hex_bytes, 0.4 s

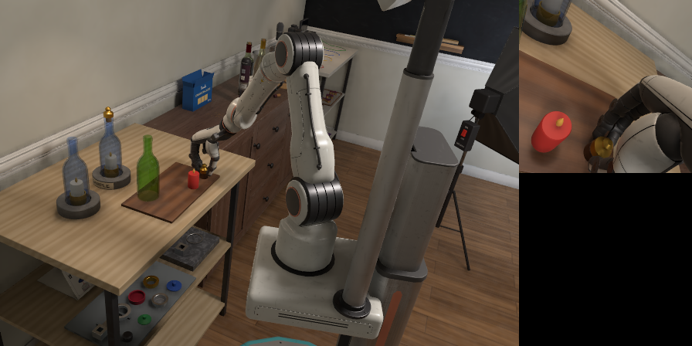R -112 819 1448, 1 100 1, -80 0 59, 23, tips 21 41 177, 33 85 178, 8 85 178, -14 57 90, -30 56 81. Base. Camera 864, 5 49 87, 99 -11 0

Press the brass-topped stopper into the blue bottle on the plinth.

7F78076C7800800800F0E8008008007FE7F47F980380E8027FA80F7B37FD8147C6800800800
